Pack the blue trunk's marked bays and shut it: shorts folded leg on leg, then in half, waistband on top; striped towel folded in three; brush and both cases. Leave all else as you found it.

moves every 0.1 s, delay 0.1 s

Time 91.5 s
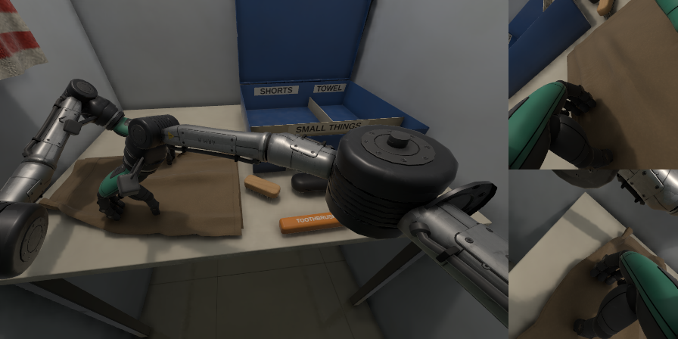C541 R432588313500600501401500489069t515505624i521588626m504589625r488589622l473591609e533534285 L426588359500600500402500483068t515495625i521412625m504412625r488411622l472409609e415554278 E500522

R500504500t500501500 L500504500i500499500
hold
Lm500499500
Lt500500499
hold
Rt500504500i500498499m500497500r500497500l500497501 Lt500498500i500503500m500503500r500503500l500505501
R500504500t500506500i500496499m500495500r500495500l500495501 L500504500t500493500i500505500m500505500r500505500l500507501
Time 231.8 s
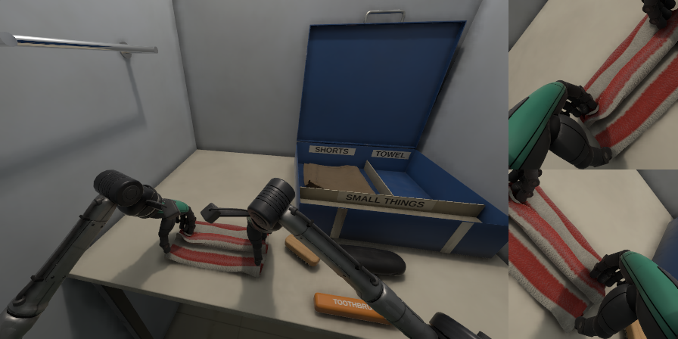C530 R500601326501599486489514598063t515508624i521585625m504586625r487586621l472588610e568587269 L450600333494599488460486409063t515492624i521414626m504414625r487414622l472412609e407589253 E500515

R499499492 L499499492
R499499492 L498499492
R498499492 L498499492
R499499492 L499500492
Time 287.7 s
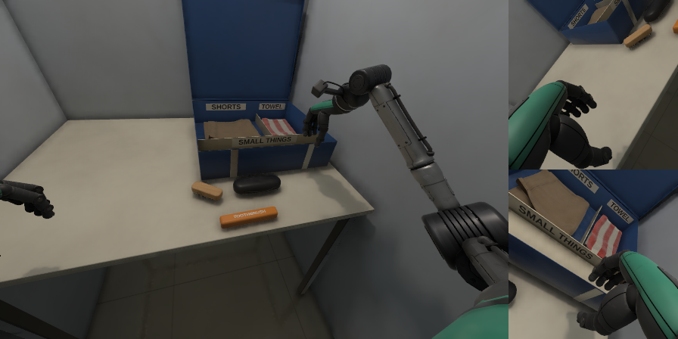C538 R550566379500600501473499596047t515516625i521578625m504578626r488578622l472581609e595560294 L412574293503599513478513403062t515492624i521415626m504414625r487414622l472412609e397585202 E478524

R474506475
R474506474500499500500
R474506474500498500500
R475507475
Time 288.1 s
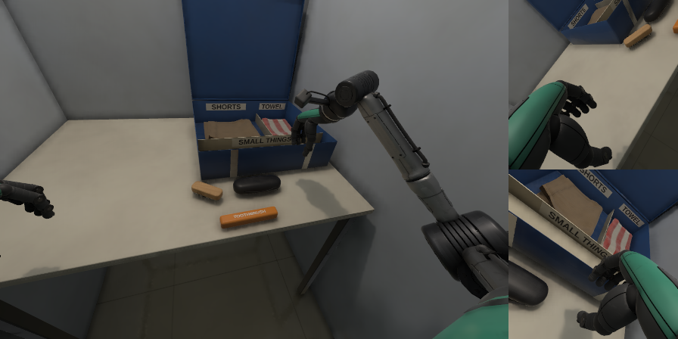C538 R539569368500600501472499596047t515516625i521578625m504578626r488578622l472581609e595563291 L412574293503599513478513403062t515492624i521415626m504414625r487414622l472412609e397585202 E478524

R475507475
R475507474499499500500
R475507475499498500500
R475510476
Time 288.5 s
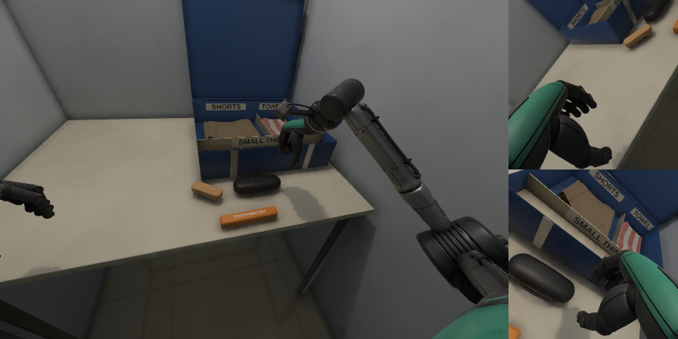C538 R529572358501600500470500595047t515516625i521578625m504578626r488578622l472581609e594567290 L412574293503599513478513403062t515492624i521415626m504414625r487414622l472412609e397585202 E478524

R474514477
R474516477
R474516477
R475516477
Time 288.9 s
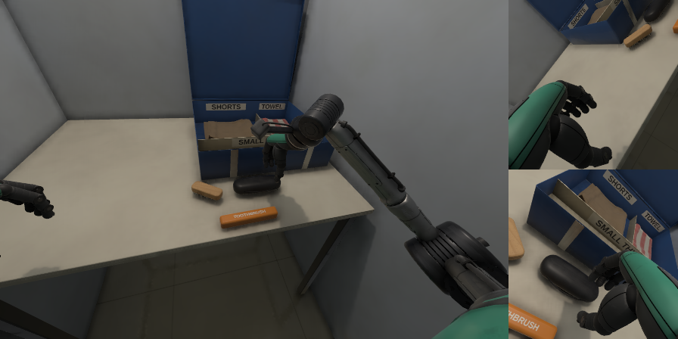C538 R518578348500600500469500595047t515516625i521578625m504578626r488578622l472581609e591571290 L412574293503599513478513403062t515492624i521415626m504414625r487414622l472412609e397585202 E478524

R475516478
R474516478
R474516478
R475516477
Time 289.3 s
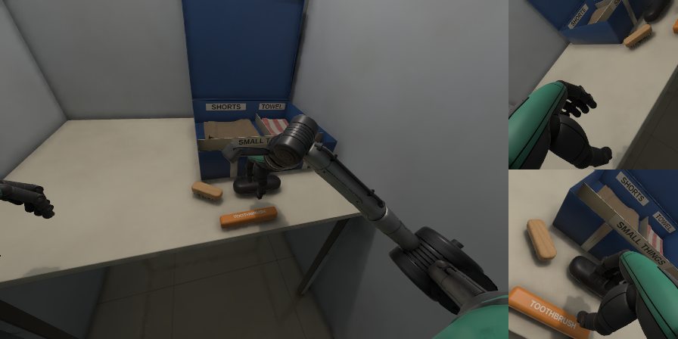C538 R507585338501600500469500595047t515516625i521578625m504578626r488578622l472581609e586575290 L412574293503599513478513403062t515492624i521415626m504414625r487414622l472412609e397585202 E478524

R475516477
R474517477
R476516479
R485509486
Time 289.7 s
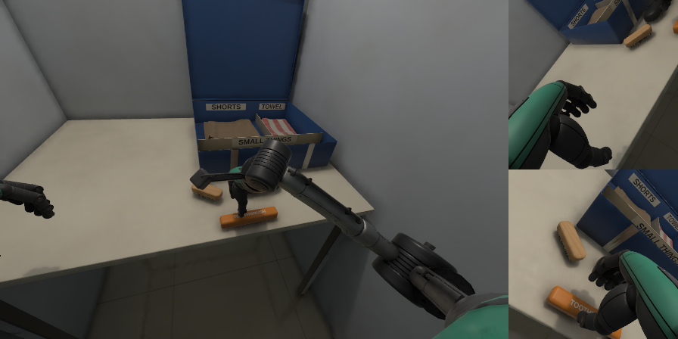C538 R496592329501600500469500595047t515516625i521578625m504578626r488578622l472581609e580581289 L412574293503599513478513403062t515492624i521415626m504414625r487414622l472412609e397585202 E478524

R494503495e498500501
hold
hold
R500503500
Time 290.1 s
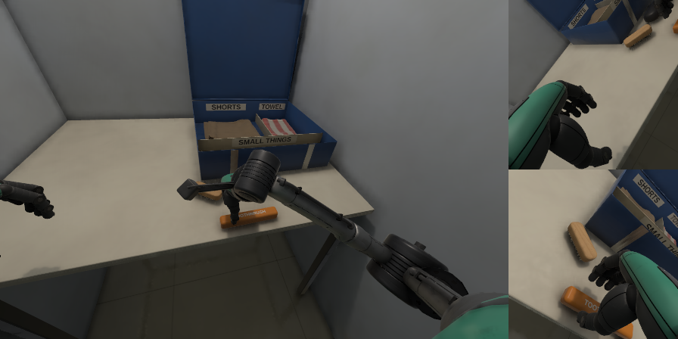C538 R494593327501600500469500595047t515516625i521578625m504578626r488578622l472581609e577582290 L412574293503599513478514403062t515492624i521415626m504414625r487414622l472412609e397585202 E478524

R500507499
R500510499
R500510499
R499510499
